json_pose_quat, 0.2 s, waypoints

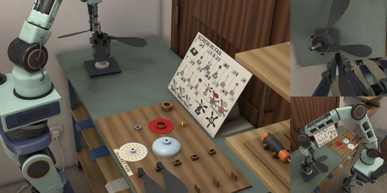R 431 348 274, -1 -1 -100, 3 -100 1, 15. Base. Camera -299 -1432 1122, 41 73 -54, 87 -49 -1
{"arm": {"position": [0.431, 0.348, 0.274], "rotation": [0.004, 1.000, 0.013, -0.003], "gripper": 0.015}, "base": [0.000, 0.000, 0.000]}

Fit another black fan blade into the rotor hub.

{"arm": {"position": [0.433, 0.400, 0.271], "rotation": [0.000, 0.999, -0.036, -0.001], "gripper": 0.000}}
